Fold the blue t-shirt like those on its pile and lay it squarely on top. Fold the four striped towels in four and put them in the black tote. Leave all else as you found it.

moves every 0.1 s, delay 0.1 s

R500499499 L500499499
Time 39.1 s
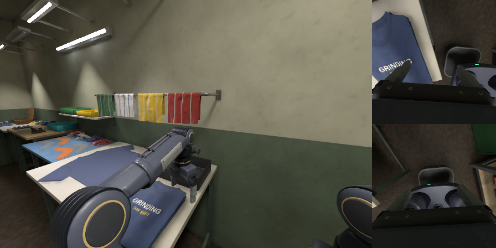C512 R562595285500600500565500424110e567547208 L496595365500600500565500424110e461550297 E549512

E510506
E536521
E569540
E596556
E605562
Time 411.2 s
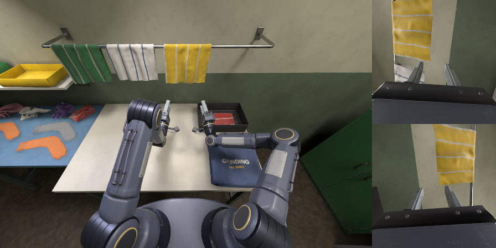C549 R523627406478458588500410457050e596612324 L473627406521458589499591543050e466578327 E500549

R498486511513500500500 L497486509513499500500
R499489508510500500500 L498489507510500500500
R499492505507500500500 L499492504507500500500
R499495502504500500500 L499495501504500500500
hold
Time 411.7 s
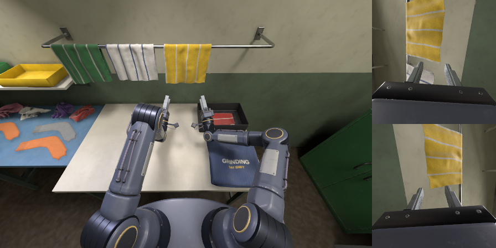C549 R523622410478444580500418443050e592615326 L472622410520444581499582557050e466584329 E500549

R500499499
hold
R500499500 L500499500
R500498505502500500500 L500499506502500499500
R499497512504500500497 L501498513504500499497
R499495520506500500500 L502497520506500500500
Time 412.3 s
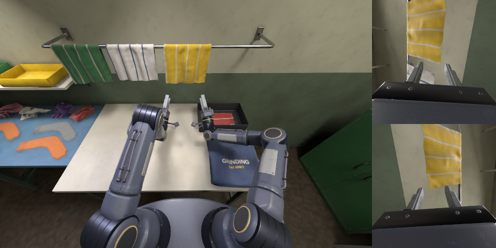C549 R523622413478442578501420440050e590616328 L473622413520442579500580559050e466586331 E500549

R499493524508500500500 L502493524508500500500
R500490524509500500497 L501492525509500500500
R499487524509500500500 L501490525509500500500
R499484523507500500500e479509508 L500486523507500500500
R499482520504501500500 L500483521505500500500
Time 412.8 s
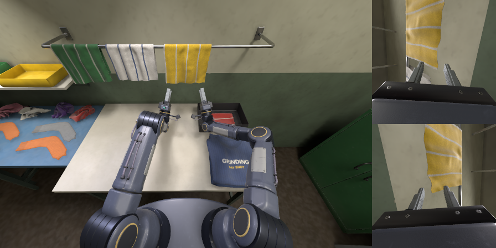C549 R522616427478430568501430429045e579621332 L474617426520430569500570571047e464599334 E500549

R501481516503501500500 L499481517503499500500
R500482512502500500500 L499482512502499500497
R500486508502500500500 L499485507502500500497
R500490505 L500490504
R500495501 L500494502500500500497
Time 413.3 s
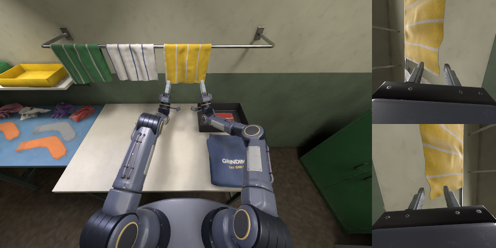C549 R523609434478427565500433426045e574619334 L473610433520427566500567574044e463601335 E500549

R500497499
hold
hold
R499499498
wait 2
R500499499500500500496 L499499498500500500496
hold
R499499498500500500496 L500499499500500500496
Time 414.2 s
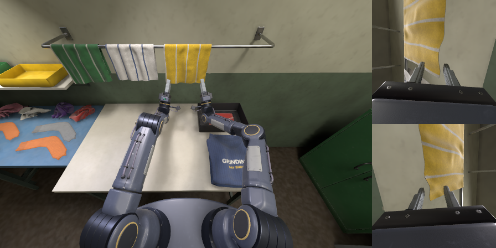C549 R523608434479428566500433426045e574619334 L473609434520427566500567574044e463600335 E500549

R499499498 L500499499
R500499499500500500496
L499499498501500500496
hold
L500499499500500500496
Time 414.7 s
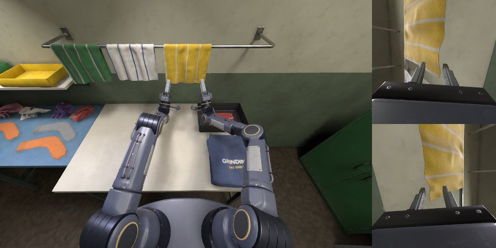C549 R523608434479428566500433426037e574619334 L473609434520427565500567575039e463601335 E500549

R500499498501500500496
L500499498500500500496
R499498499500500500496
R499498499 L499499498500500500496
R500499498500500500496 L499499499500500500496
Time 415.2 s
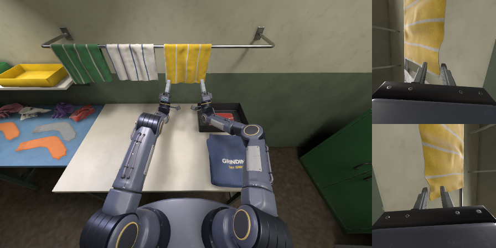C549 R522608434479427565501433426029e573619334 L473609434520427566500567574032e463601335 E500549

R500499498 L500499499
R500499499500500500496
hold
R500499498500500500496 L499499498500500500496
hold
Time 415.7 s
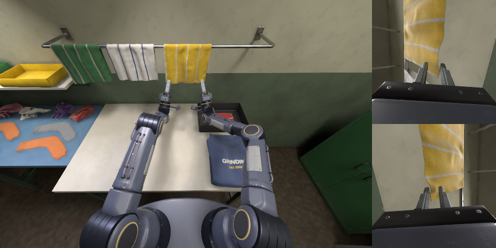C549 R523608434479427565501433426017e574619334 L473609434520427566499567574024e463601335 E500549

R500499498500500500496 L500498499500500500496
R499499499 L500499499
R499499499500500500496 L500499498500500500496
hold
R500499498500500500497 L500499499501500500496
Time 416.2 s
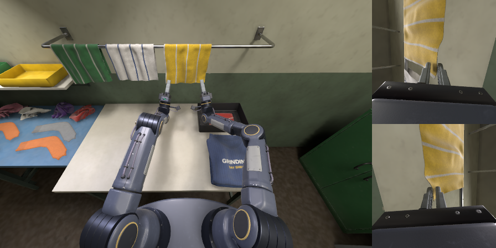C549 R523608434479428566501433426008e574619334 L474609434520427566499567574016e463600335 E500549

L499499499
R500499499501500500497 L499499499500500500497
hold
R499499498500500500500 L500499498500500500497
R500498498500500500505
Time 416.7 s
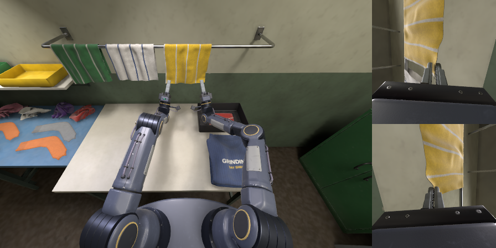C549 R522608434479427565501433426002e573619334 L473609434520427566499567574002e463601335 E500549

L500499498500500500497
hold
hold
L499499499500500500505
hold
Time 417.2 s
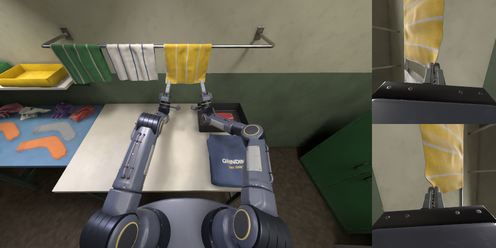C549 R523608434479427565501433426002e573619334 L473609434520427566499567574002e463601335 E500549

hold
hold
hold
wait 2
Le505504500
Le513506499
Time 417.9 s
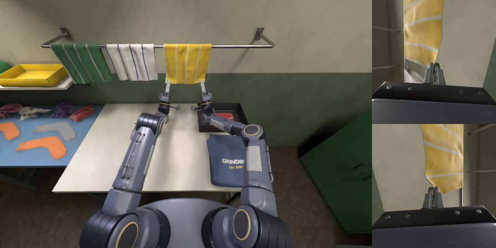C549 R523608434479427565501433426002e573619334 L473609434520427566499567574002e464601335 E500549

R500499499 Le516507498
Le515508498
Le513508498
Re492492503
Re486483503
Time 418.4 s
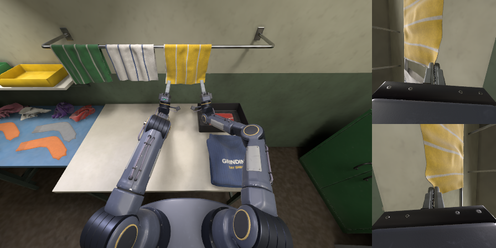C549 R523608434478427565501433426002e572618335 L473610434520427566499567574002e471603334 E500549

Re483480504
R499499499e480482504 L500498499
Re479483503
Re478485502
Re477487502
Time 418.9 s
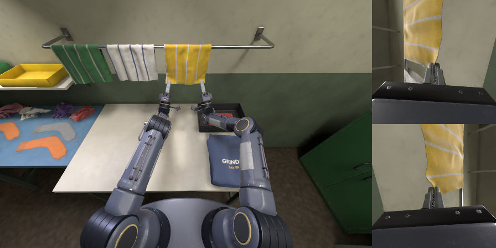C549 R523609434478427565501433426002e563607336 L473610434520427566499567574002e471603334 E500549

Re477489501
Re477491501
Re476493500
Re475494499
Re474496499
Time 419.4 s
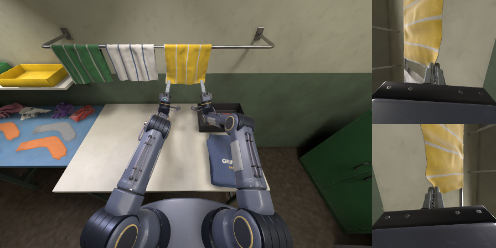C549 R523608434478427565501433426002e550601336 L473610434520427566499567574002e471603334 E500549

Re474499499
Re473501498 L500499498
Re474502497
Re475504497
Re475507497
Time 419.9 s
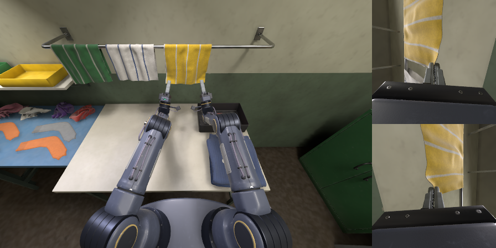C549 R523608434478427565501433426002e536600335 L474609434520427566499567574002e471603334 E500549

Re476508496
R500499496499500500500e479504496 L500498496499500500500
R500496490496500500500e484487493 L500496490496500500500
R500493483493501500500 L500493482493500500500
R500490476490501500500 L500490475490500500500
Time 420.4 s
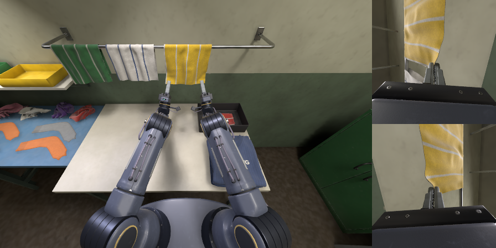C549 R523607430478431569500429430002e526595331 L474609430520431570499571570002e473596331 E500549

R500489473488500500500 L500488472489500500500
R500487471487499500500 L500486470488500500500
R501488471487500500500 L499487470487500500500
R500488471487500500500 L500487471487500500500
R500486472487500500500 L500486472487500500500
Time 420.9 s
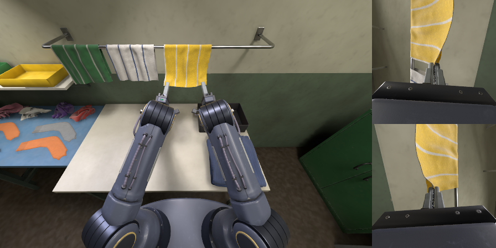C549 R523601415479450584500414449002e522570318 L474602415520450584499586552002e478571318 E500549

R500485472487500500500 L500485472487500500500
R500485471487500500500 L500485470487500500500
R500486471488500500500 L500485471488500500500
R501486472488500500500 L500485473488500499500
R500485472487499499500 L500485472487500499500
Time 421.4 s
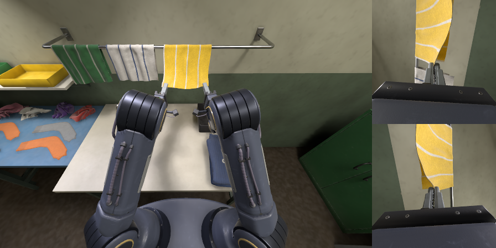C549 R523594400479471593501404471002e527548298 L474594400520471594500595530002e473549298 E500549

R500485471486500499500 L500486471486500500500e480469452
R501486470486500500500 L500486470485500500500
R501488471486500500500 L500487471486500500500
R501489474485500500500 L499489474485500500500
R500491475484500500500 L499491476485500500500
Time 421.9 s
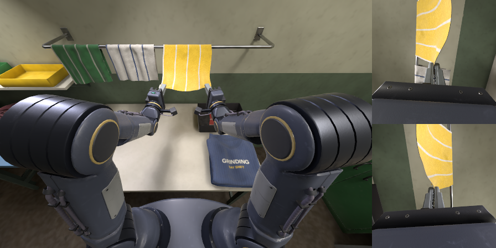C549 R524587385479497598500400497002e544534272 L474587385520497598500600503002e457534271 E500549

R501492476484500500500 L499491476485499500500
R501492477485500499500 L500491477484500500500
R501493478486500499500 L501493478485500500500
R500495480486500500500 L501495480486500500500
R499496480485500500500 L501495480486500499500
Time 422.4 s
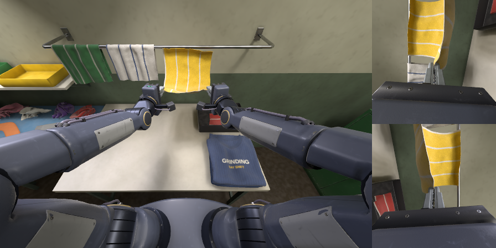C549 R524584374479525595499403525002e559533253 L473584373519524595500597475002e443532251 E500549

R498496479485500500500 L501495479485500499500
R499494478485500500500 L500495478485500500500
R501497479485500500500 L500497479485500500500
R501500480484500500500e472503482 L500499481484500500500
R500501482484500500500 L500501482484500500500
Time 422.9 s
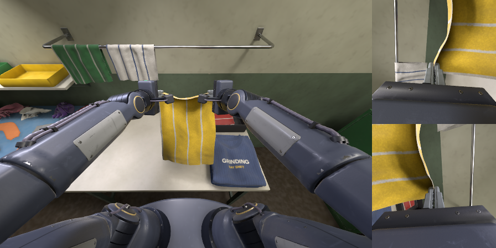C549 R524582363478550584500414552002e546534239 L474582362520550584501586449002e451534238 E500549

R500502482484500500500 L500502482484500500500
R501503482484500499500 L501503482484500500500
R501502482484500499500 L500502482484500500500
R500502483485500500500 L500502483484500500500
R500502483484500500500 L500502483484500500500
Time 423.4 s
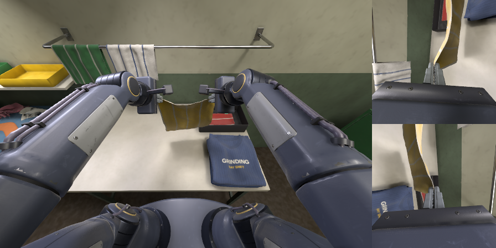C549 R524583354479572566499433574002e538535237 L474583353520572566501567426002e456534236 E500549

R500502484484500500500 L500502484485500500500
R500502485484500500500 L500502485485500500500e503498510
R501502485484500500500 L500501485484500500500e503498513
R500501487486500500500 L501501487486500499500e501498513
R500501490489500500500 L500501490488501499500e500498512
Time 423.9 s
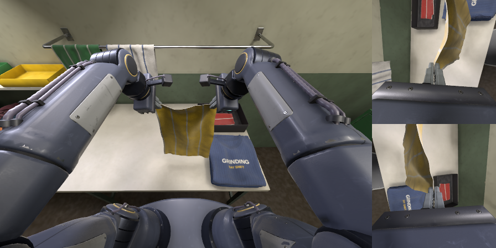C549 R524584346479588542499457590002e536534243 L474584345520588543502544410002e457533241 E500549

R500500493492500500500 L500501492491501500500e500499510
R500500494494500500500e504499508 L500500494494500500500
R500500496496499500500 L500500496497500500500
hold
hold
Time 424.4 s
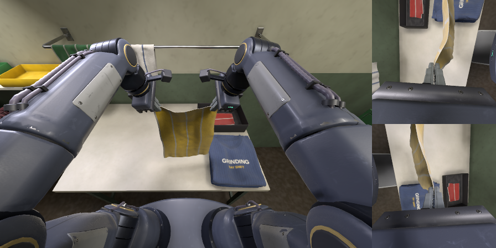C549 R524585344479592533499466594002e538533246 L474585343520592534501535406002e457533244 E500549

hold
B500501499
B498504494
L500499499 B495509486
B492515477
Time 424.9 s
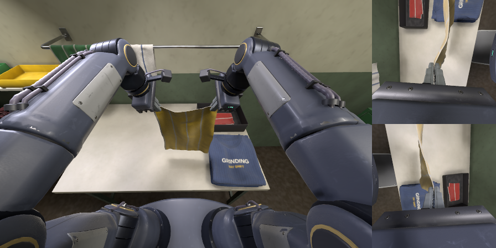C549 R524585343478592533499466594002e537533245 L474585343520592534501535406002e457533244 E500549

B489522468
R498499498 B487528460
B485533452
B483537446
B481542438
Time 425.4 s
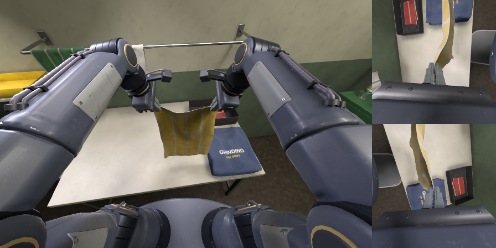C549 R524585343478592533499466594002e537533246 L474585343520592534501535406002e457533244 E500549

B480545433
B478549429
B477552424
B477553422
B477554421
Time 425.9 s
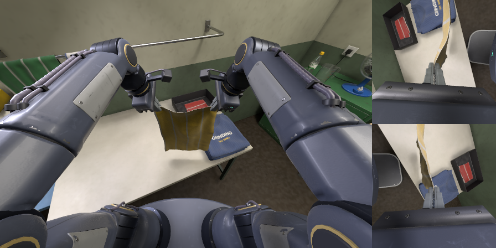C549 R524585344478592533499466594002e538533246 L474585343520592534501535406002e457533245 E500549

B476556419
B476557418
B476556418
B477554421
B477552424
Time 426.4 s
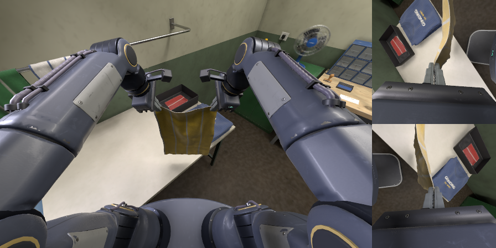C549 R524585344479592533499466594002e538533246 L474585343520592534501535406002e457533245 E500549

B478549428
B480546432
B481542438
B483537446
B485532453
